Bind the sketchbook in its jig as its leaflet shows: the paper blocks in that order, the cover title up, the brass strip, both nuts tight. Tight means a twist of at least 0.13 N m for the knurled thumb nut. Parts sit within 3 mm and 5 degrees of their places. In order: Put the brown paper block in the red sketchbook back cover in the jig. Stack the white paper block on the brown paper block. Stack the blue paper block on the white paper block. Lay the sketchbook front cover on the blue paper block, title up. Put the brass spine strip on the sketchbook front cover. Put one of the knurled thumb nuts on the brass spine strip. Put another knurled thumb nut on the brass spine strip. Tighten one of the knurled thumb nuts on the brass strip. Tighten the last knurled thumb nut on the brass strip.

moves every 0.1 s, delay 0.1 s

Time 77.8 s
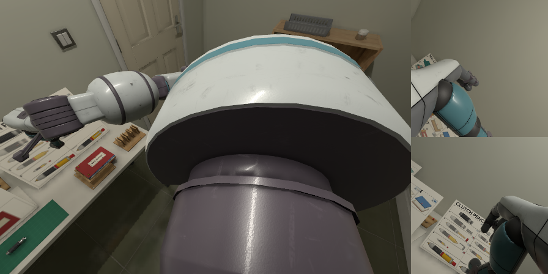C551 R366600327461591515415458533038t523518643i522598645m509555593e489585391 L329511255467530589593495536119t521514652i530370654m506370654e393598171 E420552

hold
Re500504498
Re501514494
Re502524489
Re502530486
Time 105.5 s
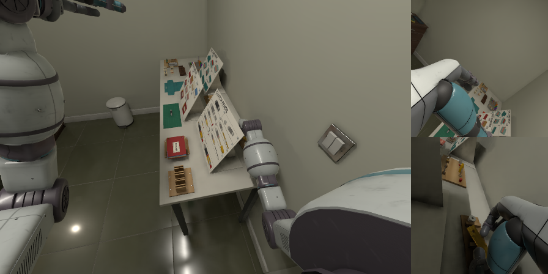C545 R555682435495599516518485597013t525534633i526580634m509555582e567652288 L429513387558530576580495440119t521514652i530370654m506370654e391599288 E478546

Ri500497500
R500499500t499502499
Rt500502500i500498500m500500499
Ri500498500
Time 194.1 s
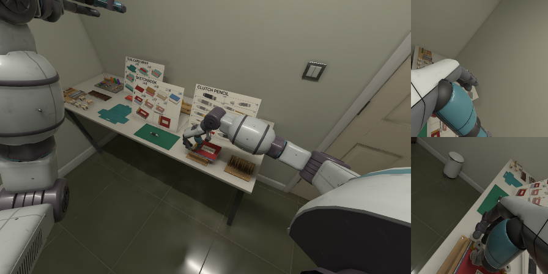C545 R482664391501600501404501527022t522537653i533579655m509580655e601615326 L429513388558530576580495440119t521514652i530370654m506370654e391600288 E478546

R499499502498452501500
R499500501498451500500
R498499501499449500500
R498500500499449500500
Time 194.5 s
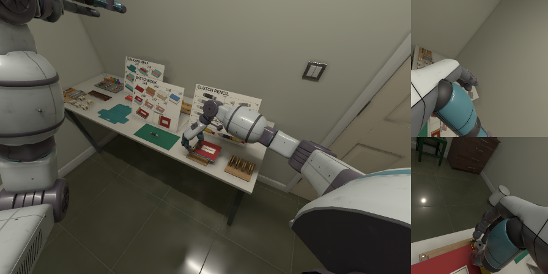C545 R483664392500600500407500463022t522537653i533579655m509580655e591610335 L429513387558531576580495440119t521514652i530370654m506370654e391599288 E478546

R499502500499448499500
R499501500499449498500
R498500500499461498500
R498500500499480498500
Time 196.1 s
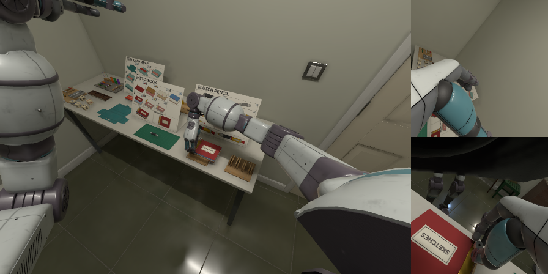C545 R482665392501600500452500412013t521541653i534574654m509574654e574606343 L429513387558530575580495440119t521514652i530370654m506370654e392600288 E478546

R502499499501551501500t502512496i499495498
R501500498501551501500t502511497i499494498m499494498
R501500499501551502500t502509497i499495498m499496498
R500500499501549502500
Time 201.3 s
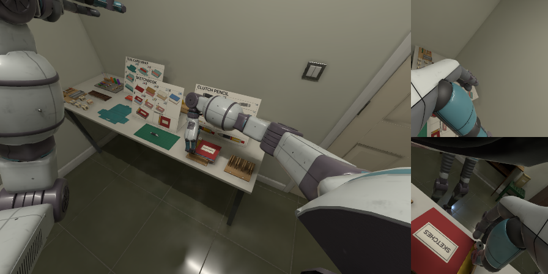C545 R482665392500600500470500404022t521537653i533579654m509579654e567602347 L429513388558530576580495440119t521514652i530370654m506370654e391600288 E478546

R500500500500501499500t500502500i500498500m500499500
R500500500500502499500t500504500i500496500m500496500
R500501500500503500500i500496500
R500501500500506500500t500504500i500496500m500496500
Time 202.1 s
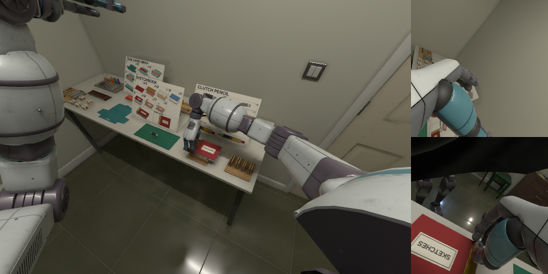C545 R482666392502600500444500417013t520541653i533574654m509575654e574605344 L429514388558530575580495440119t521514652i530370654m506370654e392600288 E478546

R501499499501551501500t504521493i499491497m500492497
R500499499501551502500t504519493i498491497
R500499499501549502500t504519493i498490497m499491497
R500499499501546502500t504518494
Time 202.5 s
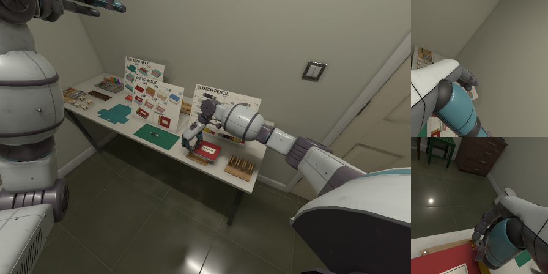C545 R482666392502600499404502473009t520544652i534573653m509574653e592610334 L429513387558530575580495440119t521514652i530370654m506370654e391599288 E478546

R500499499501544502500t504517494i498490497
R499499499501543501500t504516495i498491497m500493497
R499499499502543501500t503515495i498492497m500494497
R499499499502544500500t503513496i498493498m500495498
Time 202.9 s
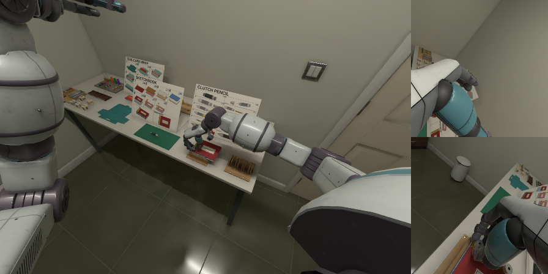C545 R482666391501600498406502534008t521544652i534573654m508573653e602614326 L429513387558530575580495440119t521514652i530370654m506370654e391600288 E478546

R499499499502546500500
R498499499501549500500t503512496
R498499499501550500500m500496498
R498499500501551499500t502511497i499493498
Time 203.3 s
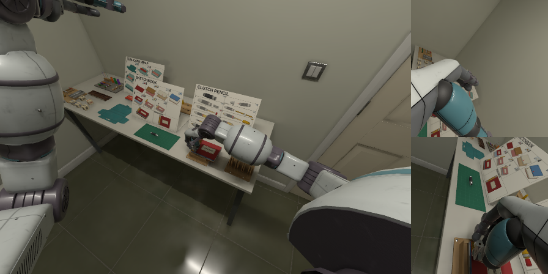C545 R482666391500600498445501583009t521544652i534573654m508573653e598625317 L429513387558530575580495440119t521514652i530370654m506370654e391600288 E478546

R499500500502551498500
R499500500501552498500t502511497e439526491
R499500500501552498500i498494498
R499499501501551497500t502510497
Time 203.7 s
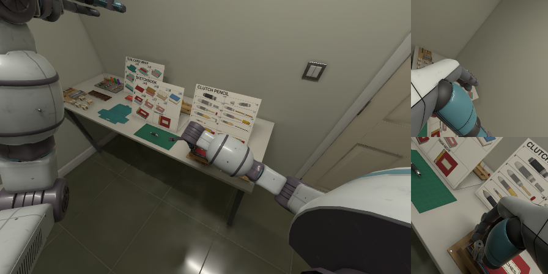C545 R482666391498600499512501599009t520543652i534573654m508573653e578638311 L429513387558530576580495440119t521514652i530370654m506370654e391599288 E478546

R499500500500547497500i499495498m500497499e437509499
R499500500500530497500
R499500500500512498500t503510497
hold
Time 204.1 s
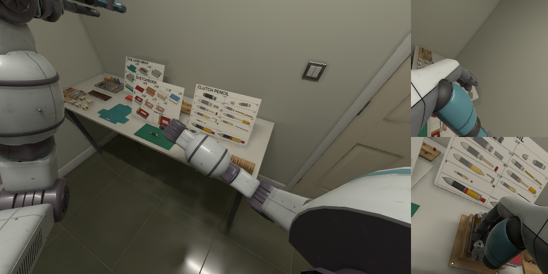C545 R482666392499600500566501575010t520543652i534573654m508574653e556642309 L429513388558530576580495440119t521514652i530370654m506370654e392599288 E478546

Rt503505498i499497499m500498499
hold
Rt501503500i499498500m500499500
R500500501500498500500t499501500i500499500m500500501
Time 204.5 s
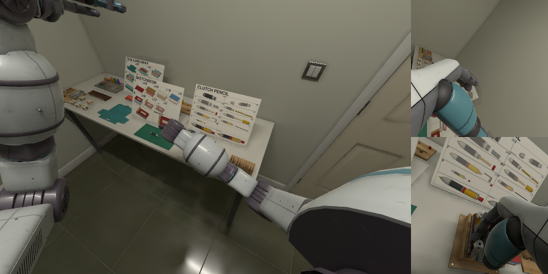C545 R481666392500600500567500574010t521543652i534573654m508574653e555642310 L429513388558530576580495440119t521514652i530370654m506370654e391600288 E478546

R500499500500486500500t499500500i500501500m500501500
R501499500500468500500
R502498500500454500500t500499499i500501499m500502499e560489505
R502497500500449501500t500499500i500501500m500502500
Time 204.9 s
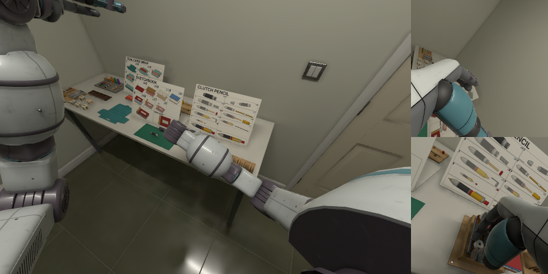C545 R481666392501600500551500586013t520541653i534575654m508575654e562641310 L429513388558530575580495440119t521514652i530370654m506370654e392600288 E478546

R502497500499448501500t500497500i500503500m500503500
R501498499499449501500m500502500e561472510
R501499500499449502500m500501500
R501499500499449502500t501499500i500501500
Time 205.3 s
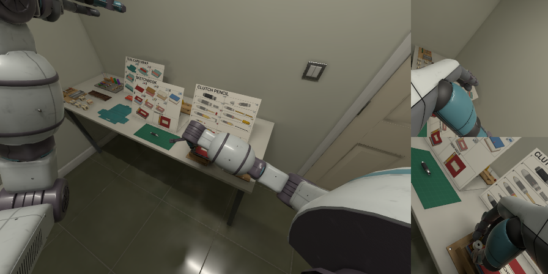C545 R482665391503600500474501597019t520539653i534577654m508578653e591630316 L429513387558530575580495440119t521514652i530370654m506370654e391599288 E478546

R502499500498449503500t501499500i500501500m500501500
R502499501498451503500m501501501
R501498502498454502500
R500499502499456502500t500499501m500501501
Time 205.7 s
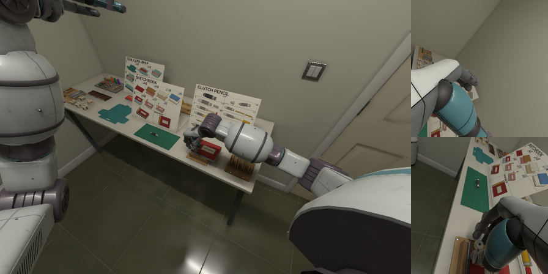C545 R482665391502600500418502558020t521538653i534578654m509579654e603616324 L429513387558530576580495440119t521514652i530370654m506370654e391600288 E478546

R500499502498457502500i500501500
R501499502498457501500
R500498501498456501500
R499499501498454501500
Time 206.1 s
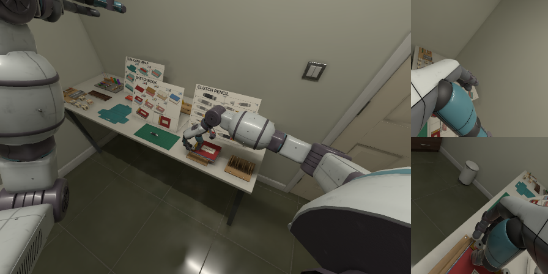C545 R482665392502600500400502509022t521537653i534579654m509579654e601610330 L429513387558530576580495440119t521514652i530370654m506370654e391600288 E478546

R499500501498451500500
R498499501499449500500
R498499501499448500500
R498501500499448499500
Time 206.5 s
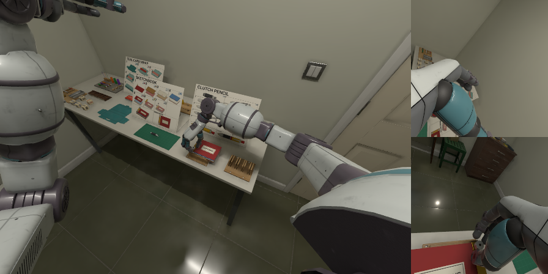C545 R482665392500600501416500446022t521537654i534579654m509579654e587607339 L429513387558531576580495440119t521514652i530370654m506370654e391599288 E478546

R498501500499449498500
R499501500499463498500
R499500501499482498500
hold
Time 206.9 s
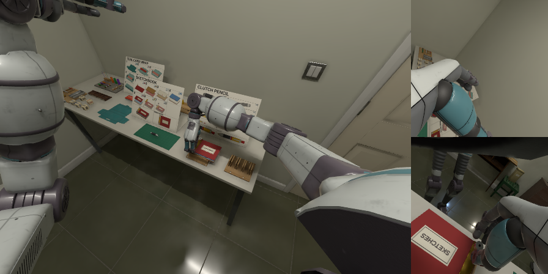C545 R482665392499600500466500406022t521537654i534579654m509579654e569602347 L429513388558530576580495440119t521514652i530370654m506370654e392599288 E478546

Rt500499500
hold
Rt500503500i500499501m500498500
R499500500500501500500t500506500i500496501m500495500
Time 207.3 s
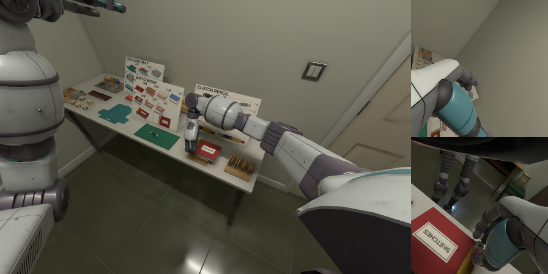C545 R482665392501600500470500405022t521537653i534579654m509579654e567601348 L429513387558530575580495440119t521514652i530370654m506370654e391600288 E478546

R500500500500502500500i500496500
R501500500500502500500t500502500i500498500m500499500
R501500499500508500500t501507498i499497499m500499499
R500500499500525500500t502510496i499496498m500497498
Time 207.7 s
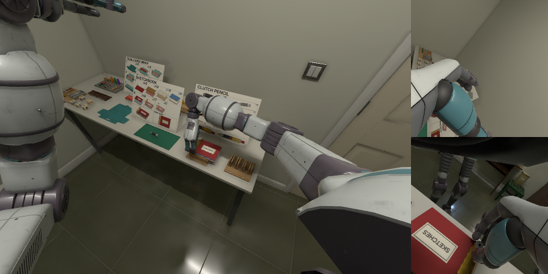C545 R482665392501600500468500405014t521540654i534576655m509575655e567601348 L429513387558530575580495440119t521514652i530370654m506370654e391600288 E478546

R501500499500541501500t502511496
R502500499500550501500t502512496i499496498m500496498e550514478
R501499499501551501500t502517495i499493498m500494498
R501499499501551501500t503521492i499491497m500492496
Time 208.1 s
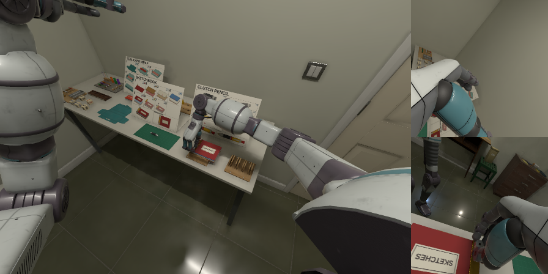C545 R482666392502600499422501437010t520543652i533574654m509574653e585607340 L429513387558530575580495440119t521514652i530370654m506370654e391600288 E478546

R500499499501550502500t504521492
R500499499501548502500t504520493i498490497m499491496
R499498499501546502500t504519494
R499499499501544501500i498491497
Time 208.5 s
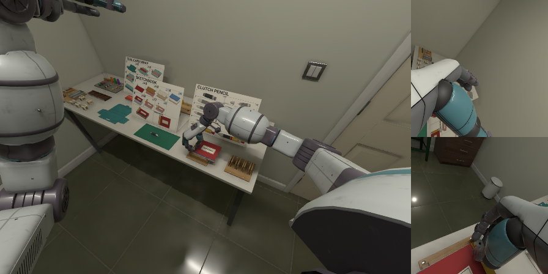C545 R482666392502600499400502500009t520545652i534574654m509574653e600610330 L429513387558530575580495440119t521514652i530370654m506370654e391599288 E478546

R499499499502543501500t504518494m500492497
R499499499502543501500t504516495i499493498m500494498
R499499499502544501500t503515495
R499499499501545500500t503513496i498494498m500495498
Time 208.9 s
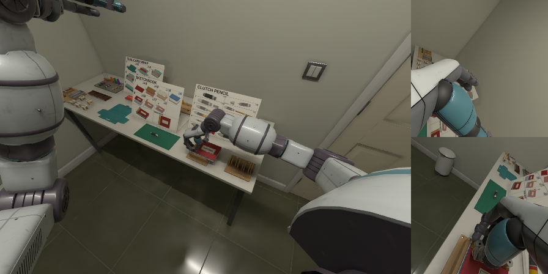C545 R482666391501600498413502550009t520544652i534574654m509573653e604614325 L429513387558530575580495440119t521514652i530370654m506370654e391599288 E478546

R499499500501547500500t503512496i498494498
R498499500502550499500m500495498
R498499500502551499500t503511497i499494498m500496498
R498499500501552498500
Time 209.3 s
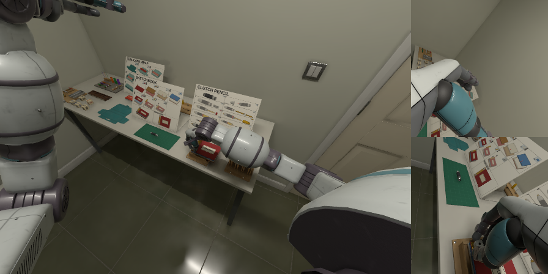C545 R482666391499600498461502592009t521544652i533574654m509573653e595627317 L429513387558530575580495440119t521514652i530370654m506370654e391599288 E478546

R499499501501552498500e439526492
R499499501501551498500
R499499501501551498500
R499500500501546497500e439510499
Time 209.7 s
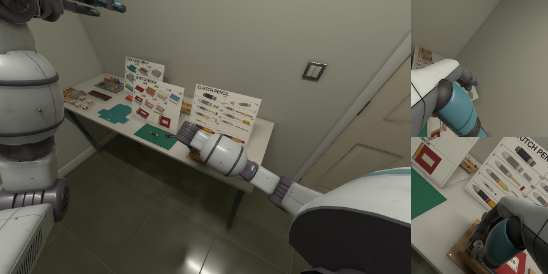C545 R482666392498600499531502595010t521543653i534574654m509573653e573638312 L429513387558530576580495440119t521514652i530370654m506370654e391599288 E478546

R499500500501528497500
hold
Rt502510497i499495499m500496499
Rt502507498i499497499m500498499
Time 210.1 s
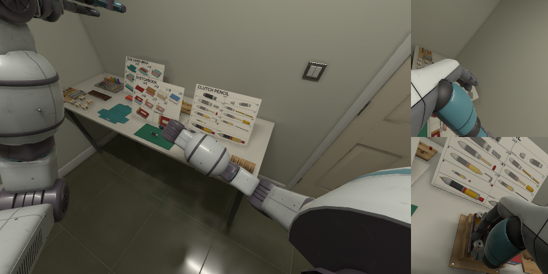C545 R482666391500600500567500574009t521544653i534574654m509573653e557641311 L429513387558530576580495440119t521514652i530370654m506370654e392599288 E478546

Rt502506498
Rt501503499i500499499m500499499
R500499501500498500500t500501500i500499500m500499500
R501499501500485500500t500499500i500501500m500501500
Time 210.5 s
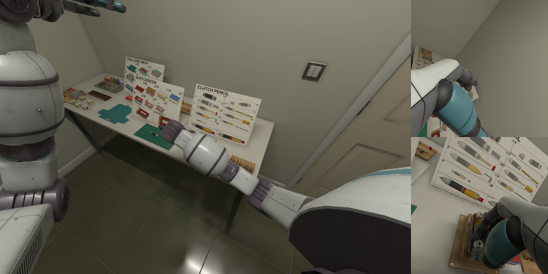C545 R481666391500600500567500574011t521543653i534574654m509574653e557641311 L429513387558530576580495440119t521514652i530370654m506370654e391600288 E478546

R501498501499466500500
R502497500499453500500i500501500m500502500e561487505
R502497499500449501500t500499500i500502500m500502500
R502499499500449502500t500498500m500503500
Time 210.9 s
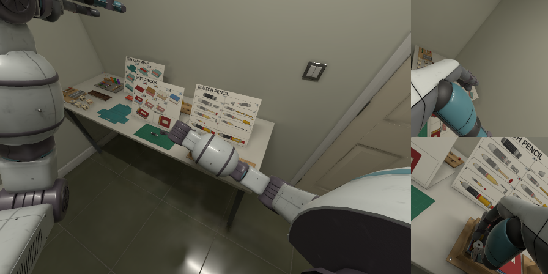C545 R482665392502600499534500594014t521541653i534575654m509575653e570638313 L429513387558530575580495440119t521514652i530370654m506370654e392600288 E478546

R501500499499449502500m500501500e561471509
R501499500499448502500t500498500i500501500
R501499500499448502500t500498500i500501500m500501500
R501500500498450502500t500498500i500502500m500502501
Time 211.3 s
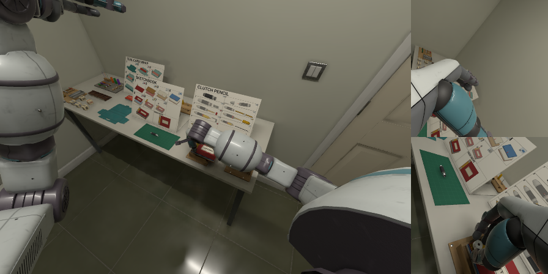C545 R482665391502600500464501593018t521539653i534577654m509577653e593627317 L429513387558530576580495440119t521514652i530370654m506370654e391599288 E478546

R501499501498453502500
R501498501498456502500
R501499501498457502500
R500499501498457502500
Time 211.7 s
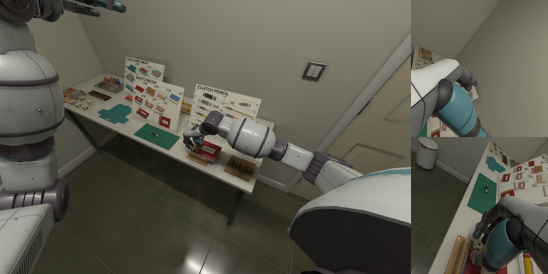C545 R482665391502600500414502551022t521537653i534579654m509579654e604614325 L429513387558530576580495440119t521514652i530370654m506370654e391599288 E478546

R500499501498457502500
R499499501498456501500
R499500501498454500500
R498500501499451500500
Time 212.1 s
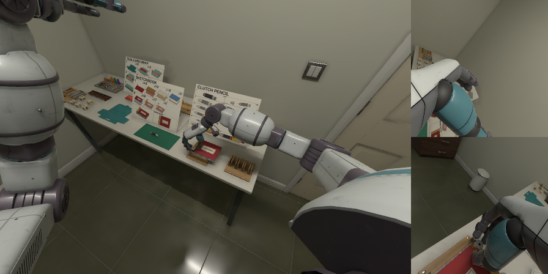C545 R482665392501600500401501486022t521537653i534579654m509579654e596607335 L429513387558531576580495440119t521514652i530370654m506370654e391599288 E478546

R498500500499449500500
R498500500498448500500
R498501500498448499500
R498501500499449498500
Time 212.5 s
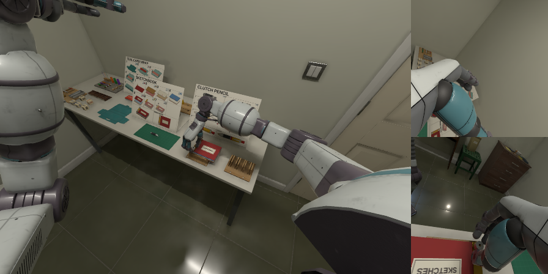C545 R482665392499600500434499425022t521537653i534579654m509579654e578603344 L429513387558531576580495440119t521514652i530370654m506370654e391599288 E478546

R498501500499463498500
R499500500499482498500
hold
hold
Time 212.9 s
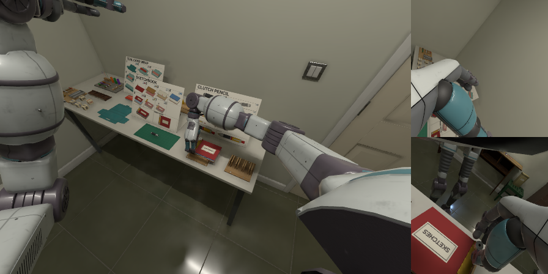C545 R482665392500600499470499405022t521537653i534579654m509579654e568601348 L429513387558530576580495440119t521514652i530370654m506370654e392599288 E478546

R500500500500500500500
Rt501499500
hold
hold
